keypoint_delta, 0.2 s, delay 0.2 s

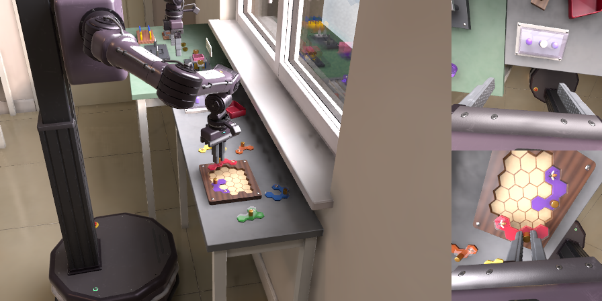R -17 871 1316, 0 100 0, -74 0 -67, 12. L -194 702 1861, 0 100 0, 25 0 -97, 110. Base. Camera 936, 0 54 84, 100 -1 0

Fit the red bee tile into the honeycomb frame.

R501518501491500491509500508 L500500500500500500500500500 B500500500
